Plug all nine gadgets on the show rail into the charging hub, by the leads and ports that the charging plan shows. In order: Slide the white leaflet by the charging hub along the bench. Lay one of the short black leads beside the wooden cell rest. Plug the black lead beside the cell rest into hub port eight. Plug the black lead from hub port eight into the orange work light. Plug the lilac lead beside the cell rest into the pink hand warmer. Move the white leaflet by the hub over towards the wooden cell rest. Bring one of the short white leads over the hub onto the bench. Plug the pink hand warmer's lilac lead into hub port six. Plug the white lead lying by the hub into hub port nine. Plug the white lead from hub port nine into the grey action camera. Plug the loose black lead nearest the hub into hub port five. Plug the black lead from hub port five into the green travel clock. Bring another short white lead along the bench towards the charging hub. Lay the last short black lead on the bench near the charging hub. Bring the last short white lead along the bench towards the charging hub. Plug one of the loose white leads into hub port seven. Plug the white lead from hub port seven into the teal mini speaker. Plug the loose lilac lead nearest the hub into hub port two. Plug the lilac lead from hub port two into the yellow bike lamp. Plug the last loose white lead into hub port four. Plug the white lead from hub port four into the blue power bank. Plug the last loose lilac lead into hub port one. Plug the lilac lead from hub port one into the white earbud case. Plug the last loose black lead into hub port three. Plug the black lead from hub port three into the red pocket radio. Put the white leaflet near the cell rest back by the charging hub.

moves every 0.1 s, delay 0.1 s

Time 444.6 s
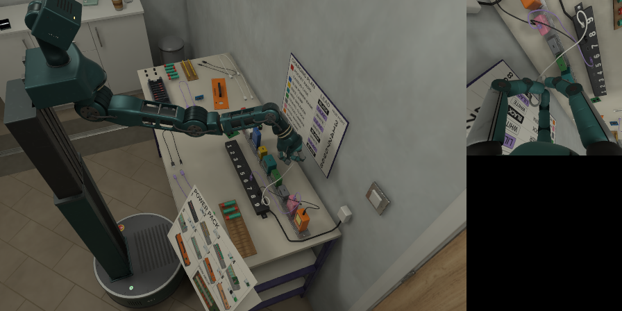C549 R557751464520597513423508563001t500491637i508505654m493504638e467706468

R500524500e500524500
R500523500e500524500
R500523500e500524500
R500523500e500524500
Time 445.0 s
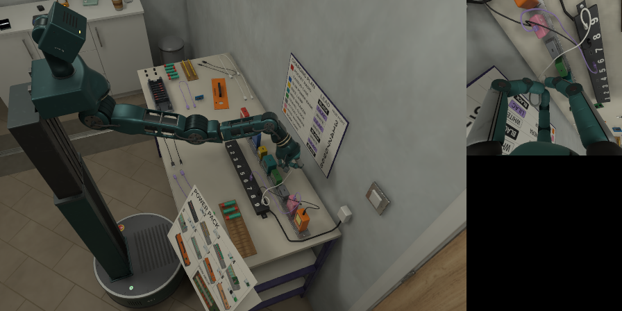C549 R557762464520597513423508563001t500491637i508505654m493504638e467716468

R500522500e500523500
R500524500e500524500
R500524500e500525500
R500525500e500525500
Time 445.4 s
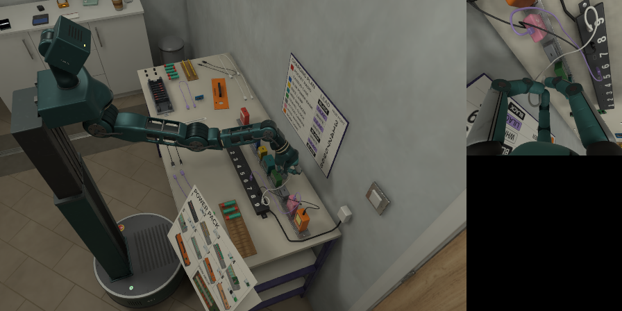C549 R557772464520597513423508563001t500491637i508505654m493504638e467726468

R500523500e500524500
R500523500e500524500
R500523500e500524500
R500523500e500524500
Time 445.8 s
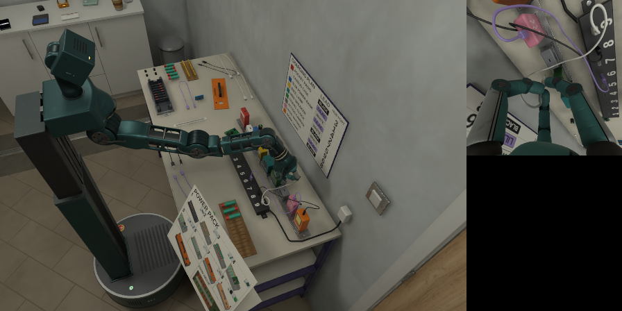C549 R557782464520597513423508563001t500491637i508505654m493504638e467736468

R500524500e500524500
R500522500e500524500
R500519500e500522500
R500514500e500518500
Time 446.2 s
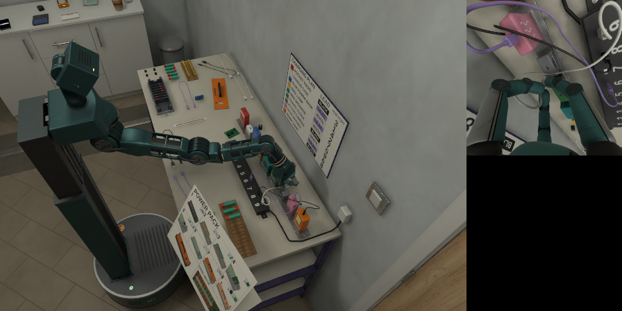C549 R557792464520597513423508563001t500491637i508505654m493504638e467746468

R500508500
hold
hold
hold
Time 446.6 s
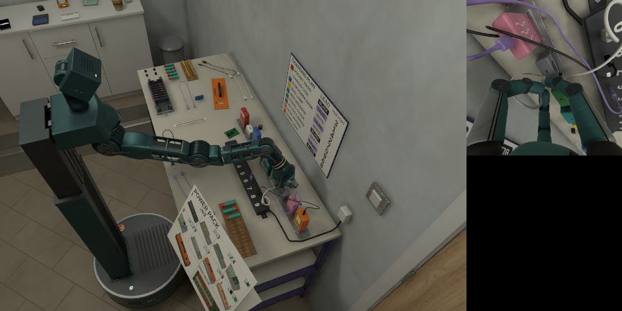C549 R557794464520597513423508563001t500491637i508505654m493504638e467750468

hold
R500504500501498500500
R499506500502497500500
R499507499502496500500
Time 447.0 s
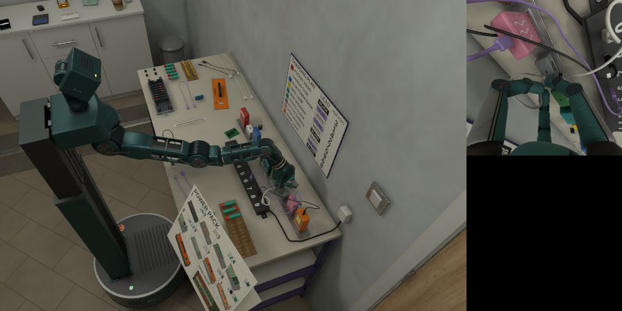C549 R557795464520597514422507562001t500491637i508505654m493504638e467750468

R500506499502497499500
R500506499501498499500
R500505500
R500505500
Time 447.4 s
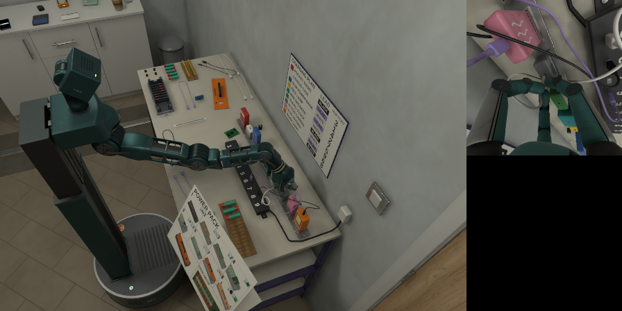C549 R557798464520597517419506559001t500491637i508505654m493504638e466753467

R500506500
R500508500
R500511500
R500514501
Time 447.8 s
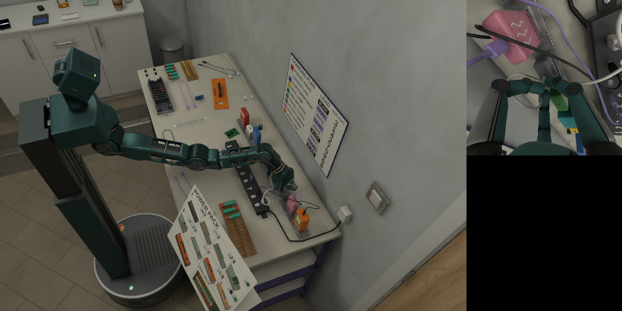C549 R557798464521596517419507559001t500491637i509505654m493504638e466753467

R499516501
R499517501500500502500i507504499
R499518501i508504500
R500515500i508504500
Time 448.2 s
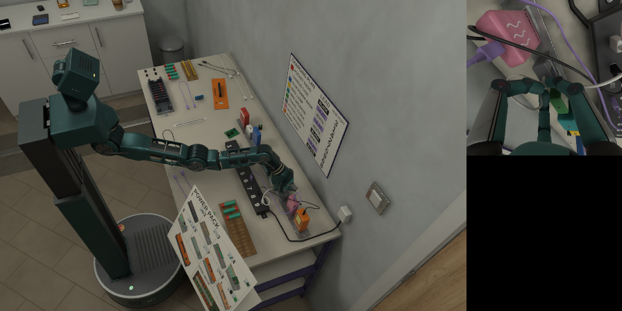C549 R557800464521596517420508559003t500491636i511506653m493504637e466754467

R498515500i502501499
Ri497498499
Ri495497499
R498514500
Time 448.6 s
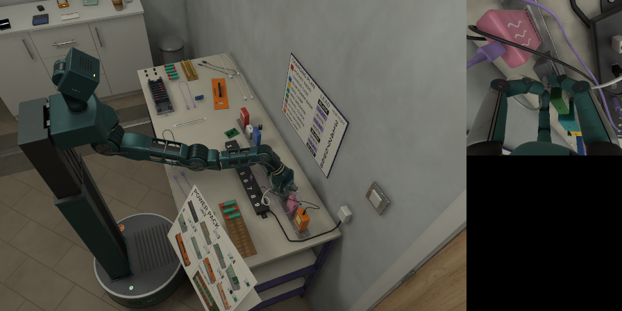C549 R557800464522596517420508559006t500491636i514508653m492504636e466754466

R498509500
R498504500
R498501501
R498499501
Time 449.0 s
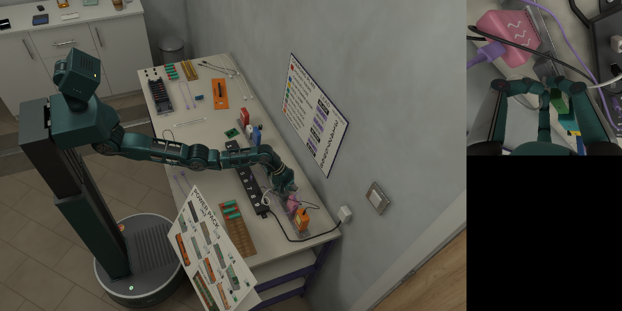C549 R557800464520596517420507559003t500491636i511506653m493504637e466754466

R498498500
R499497500
hold
hold
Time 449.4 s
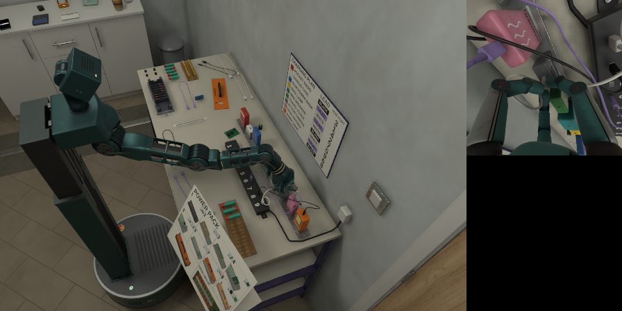C549 R557800464520597517419506559003t500491637i511506652m493504637e466754466

hold
R499499500t500497500i500500485m497502499
R499500500t500490500i504503484m491505498
Rt500489500m490506498
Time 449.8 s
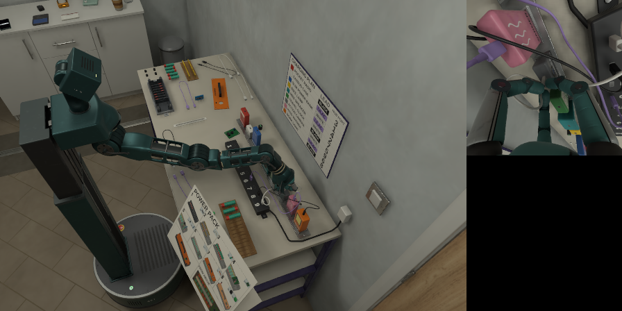C549 R557800464519597517419506559003t500490637i509505645m492505637e466753467

Rt500491500m491505499
R499499500t500498500m498501501
R499497500t500502500
R498494499
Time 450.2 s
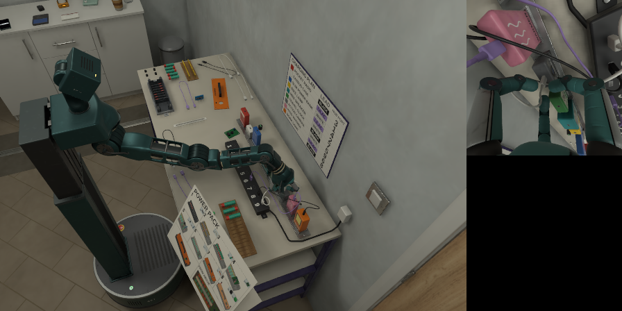C549 R557799464520597517419506559021t500480637i515508637m483510636e466754467

R497488498
R496480496
R495473495
R494468495
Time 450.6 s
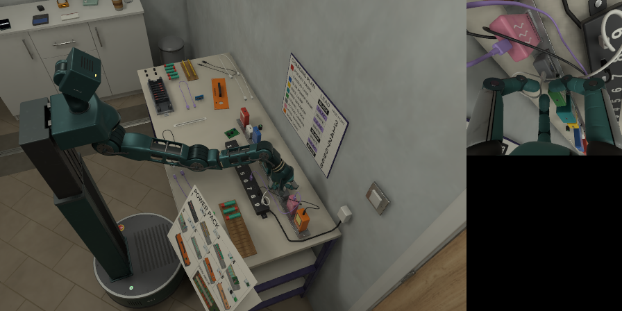C549 R556793463520597517419506559018t500483637i515509637m484509636e466754466

R493469495
R495480496
R498492499
hold
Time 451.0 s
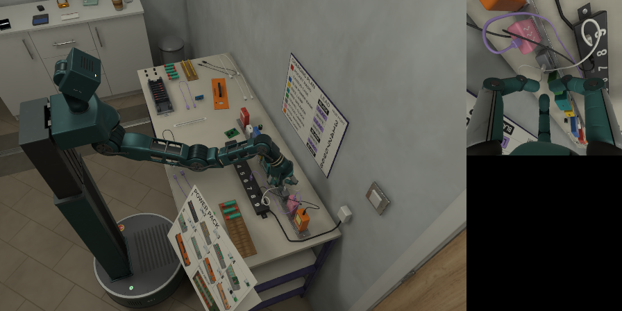C549 R553783461520597517420506559018t500483637i515509637m484509636e466752465

hold
hold
R500496500e500496500
R500490500e500490500
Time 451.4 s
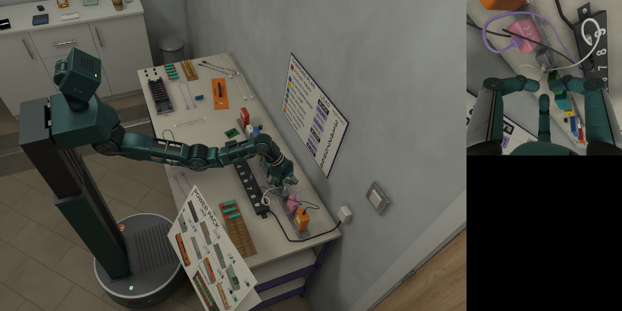C549 R553783461520597517419506559018t500483637i515509637m484509636e466752465

R500482500e500482500
R500476500e500477500
R500472500e501475500
R499477500e500479500
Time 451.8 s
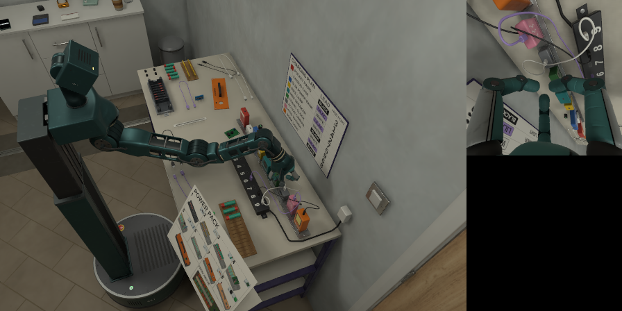C549 R554774461520597517419506559018t500483637i515509637m484509636e466745465

R500479500e500479500
R500481500e500480500
R500481500e500480500
R500478500e500479500
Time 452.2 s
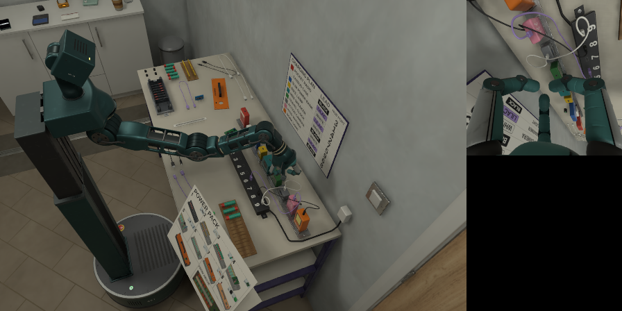C549 R553765461520597517419506559018t500483637i515509637m484509636e467736465

R500480500e500480500
R500481500e500481500
R500482500e500482500
R500483500e500483500
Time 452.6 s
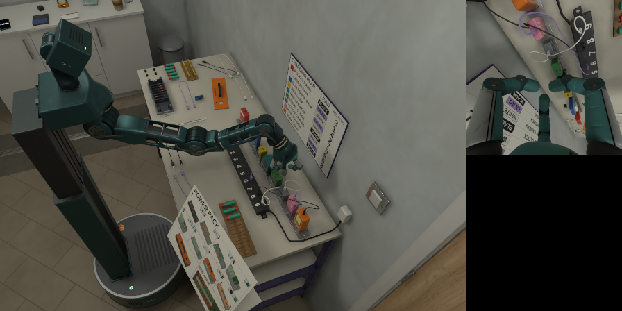C549 R554757461520597517419506559018t500483637i515509637m484509636e467728465

R500488500e499486500
R500494500e499492500
Re499497500
hold
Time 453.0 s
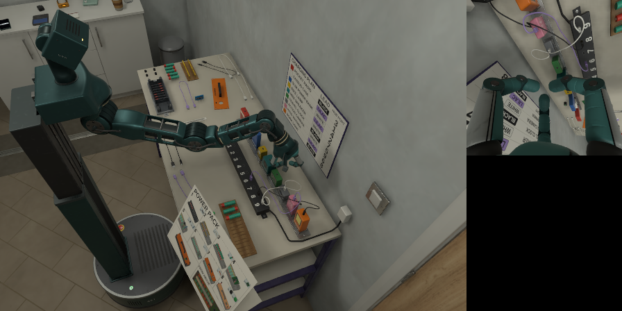C549 R553753461519597517419506559018t500483637i515509637m484509636e466722465

hold
hold
R493506507499498501500i499500500
R486513514497496502500t500503498i497498498m503498498
R478523523495493504500t500501500i499500500m501499500
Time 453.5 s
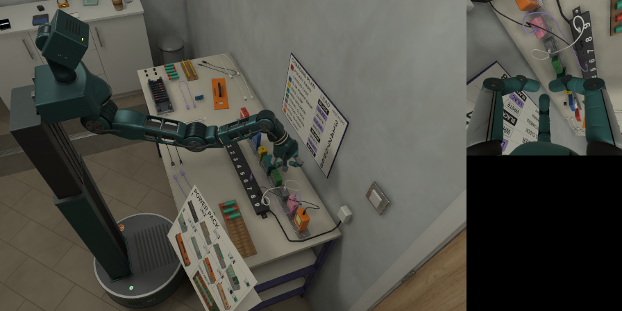C549 R553754462519597516419506558018t500483637i515509637m484509636e466723465

R472527528494491505500
R467530531494490505500
R464529530494490505500
R463527528494490504500
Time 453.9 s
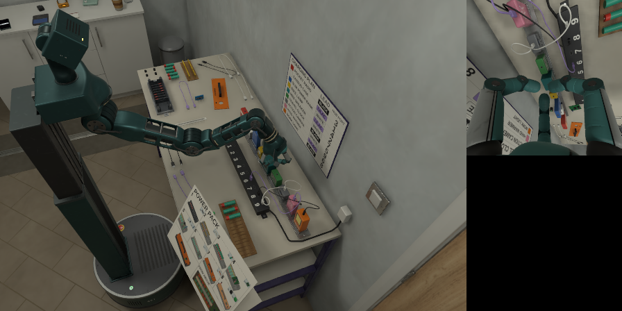C549 R542764472512599510412506548016t500484637i514508636m486508636e460738472

R462526527494490504500
R460526527495490504500
R459525526495489504500
R458524525495489503500
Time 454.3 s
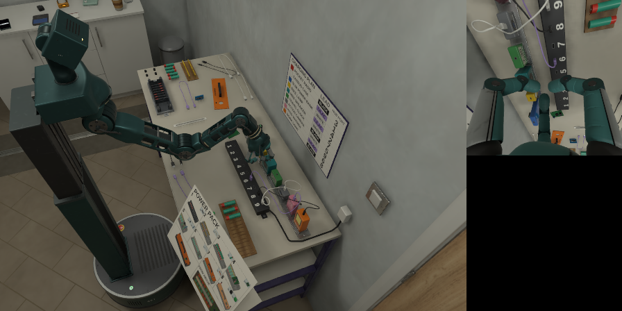C549 R525775484506600503406505534016t500484637i514508636m486508636e450753479

R458522524496490503500
R456522523496490503500
R455521522496489502500
R454520521496489502500
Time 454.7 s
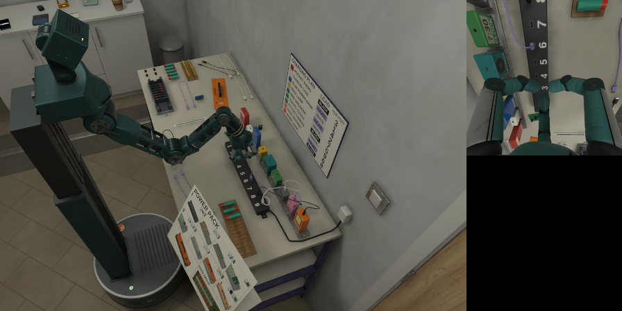C549 R508785494503600497402503519016t500484637i514508636m486508636e437766484

R454519520496489502500
R453518519497489503500
R452517518497489503500
R451516516497488502500
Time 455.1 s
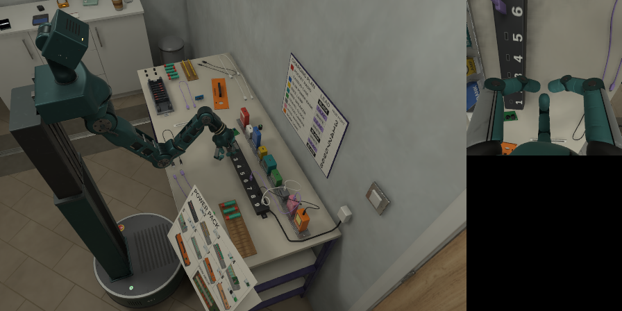C549 R488793502502600492400502503016t500484637i514508636m486508636e421775486

R451516515497487502500
R450515514498487502500
R449513513498487503500
R448512511498486503500
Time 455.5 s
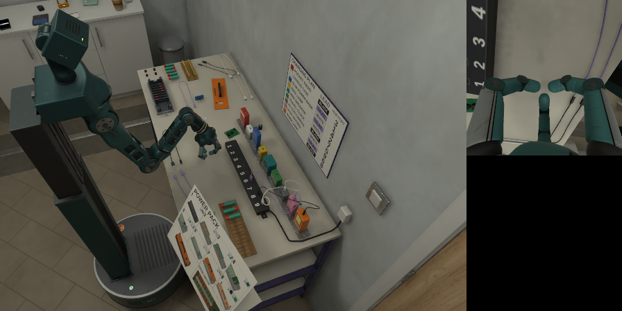C549 R468800509501599488401500485016t500484637i514508636m486508636e405782483

R448512510498486503500
R448511508498485503500
R449509506498484503500
R455507504499485503500
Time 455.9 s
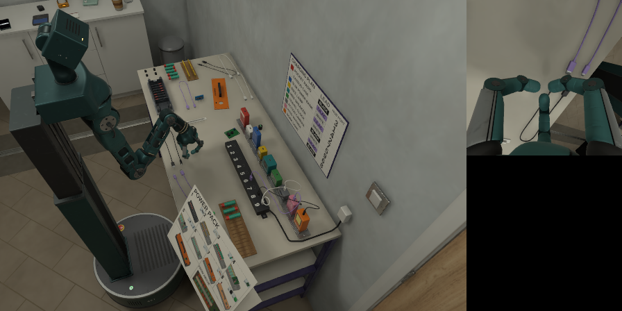C549 R446804513501599485406496465016t500484637i514508636m486508636e391785477

R462506502499487503500
R473504501499491502500
R481503501499493502500
R489502501500496501500
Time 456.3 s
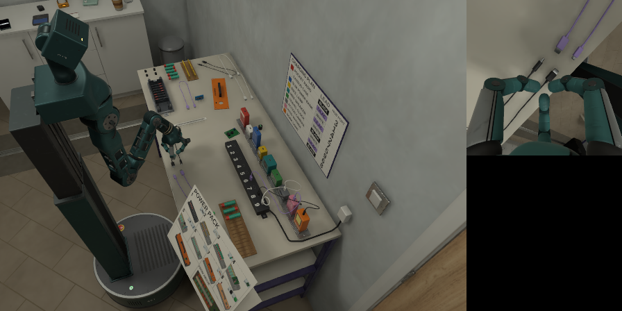C549 R430807514502598483415492448016t500484637i514508636m486508636e383786469

R494501500500498501500
R498500500
hold
hold
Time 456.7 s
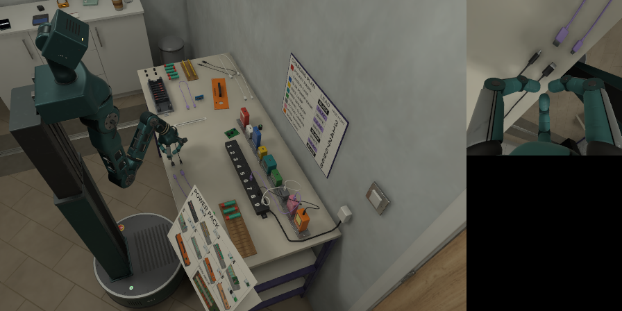C549 R426807514501598482417491445016t500484637i514508636m486508636e383786467

hold
R500513496500498500500
R499526493500496500500
R499528494
R499521498
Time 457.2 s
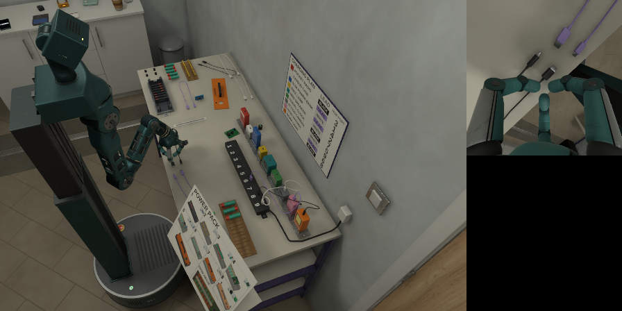C549 R426813512502598482419491443016t500484637i514508636m486508636e380785463

R500514500
R500510500
R500509500
R500510500
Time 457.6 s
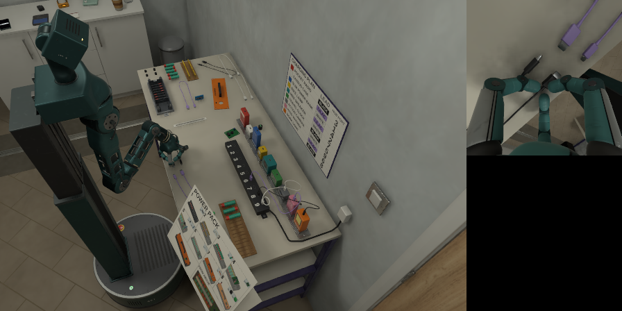C549 R426819512502598482419491442016t500484637i514508635m486508636e378785460

hold
Ri503502504
Rt500502499i500500502m503498499
Rt500504498i497498501m505497497
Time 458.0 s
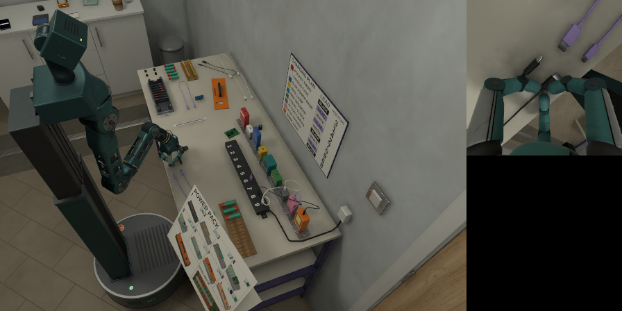C549 R426820512503598483419492442015t500484636i514508632m486508636e378785460

R500507500t500505497i496497500m506496496
Ri495497501m505497497
R499506500t500510494i489494495m511493491
R499506500t500514490i485491491m517490485
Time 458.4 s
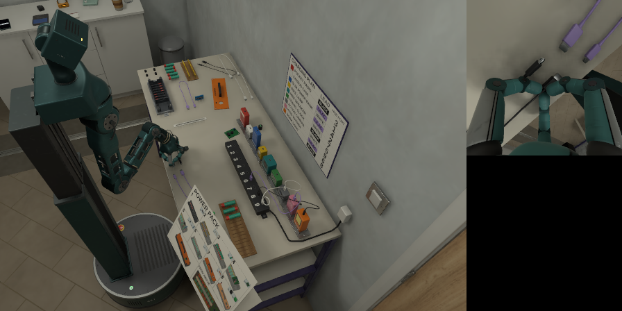C549 R426820512503598483419492442008t500487634i511506630m490506633e378785460

Rt500514491m517490485
Rt500512492i488493494m516491486
Rm517490486
Rt500513492m517490485
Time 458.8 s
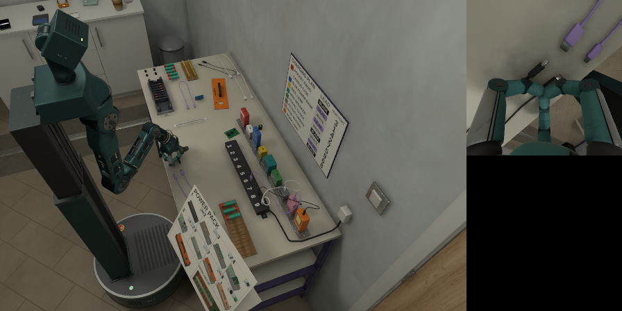C549 R426821512502599483419492442001t500490633i507504628m492505633e378785459

R499504499i487493493
R499501499
R499499499
R500497499t500514490i486492491m518489483
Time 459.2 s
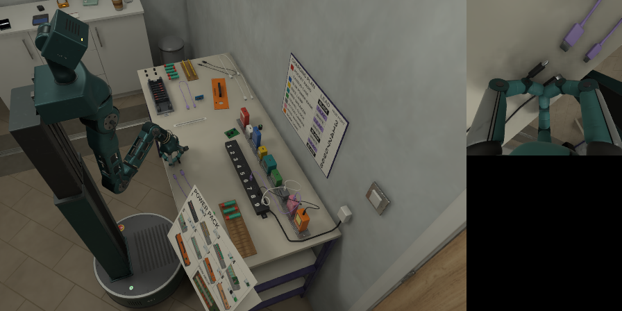C549 R426820512502598483419492442001t500491634i506504629m492505634e378785460

R500493499t500515489m519489482
R500489499
R500485500t500512492i489494493m515491487
R500481500i490494493
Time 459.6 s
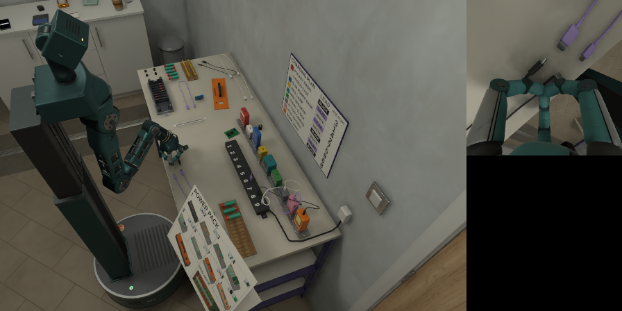C549 R426818512502598482419491442000t500491635i506503632m492504636e378785460

R500480500
R500480500i489494492
R500485500
R500491501
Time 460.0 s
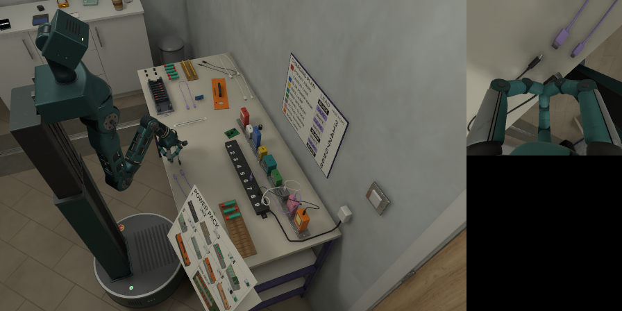C549 R426810512502598483419491442000t500491636i506503632m492504636e380786464

R500496500
hold
hold
hold
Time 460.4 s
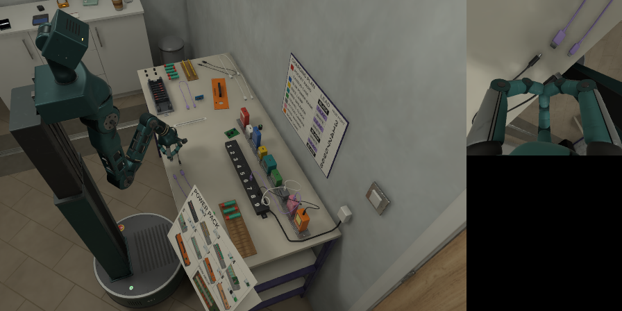C549 R426807512502598482419491442000t500491636i506503633m492504636e381786466

hold
hold
Ri492496500
Ri505503506
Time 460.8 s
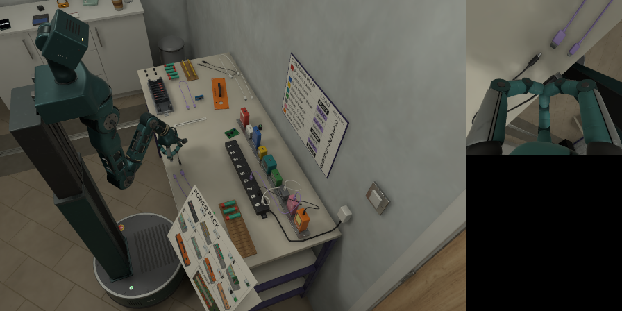C549 R426807512502598482419491442000t500491636i506503633m492504636e381786466

Ri505503507
Ri509505508
Ri510506508
Ri512507508
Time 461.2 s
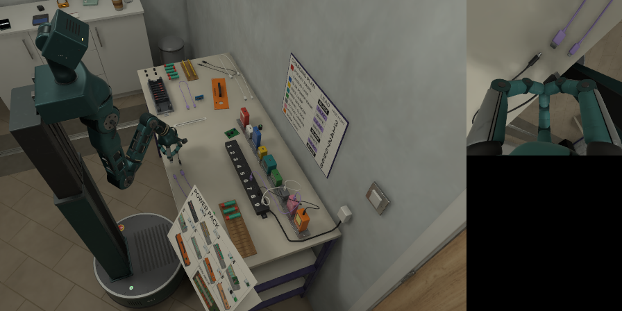C549 R426807512502598482419491442001t500491637i508504636m493504637e381786466

Ri512507508
Ri508505506
hold
Ri493496502
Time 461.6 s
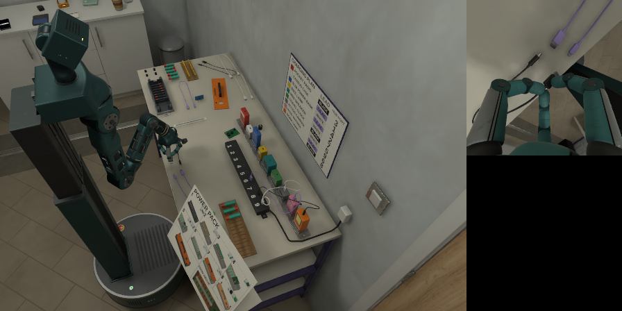C549 R426807512502598482419491442010t500491636i520512645m493504637e381786466

Ri493496502
Ri493496502
Ri492496501
Ri495497502
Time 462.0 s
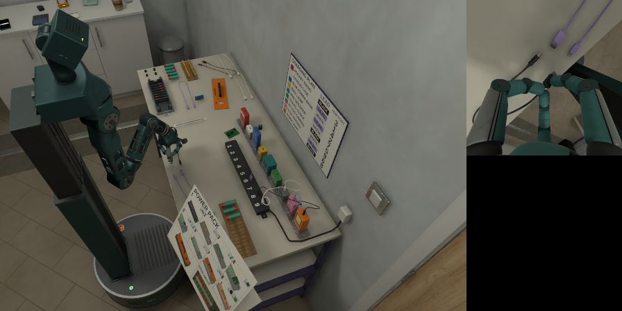C549 R426807512502598482419491442008t500491636i517510649m493504637e381786466

Ri492496501
Ri492496501
hold
Ri492496500
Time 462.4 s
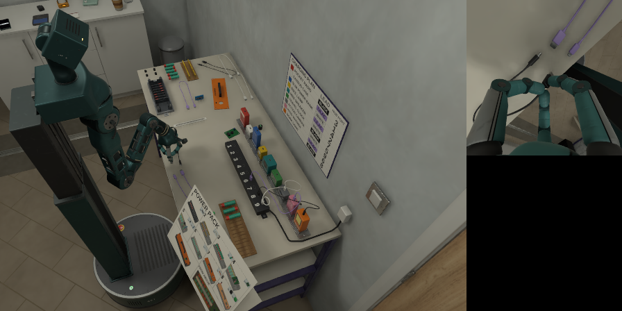C549 R426807512502598482419491442005t500491636i514508653m493504637e381786466

Ri492495499
Ri492495497
hold
hold
